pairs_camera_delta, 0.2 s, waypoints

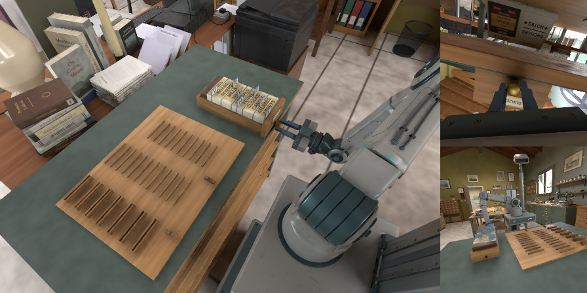R 230 -81 895, -84 -43 33, -51 83 -20, 25. Base. Camera 697, -2 -59 -81

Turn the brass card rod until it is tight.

position x=+1 y=+0 z=+1 rotation rx=+23.3 ry=+12.4 rz=-9.1 grip=+15
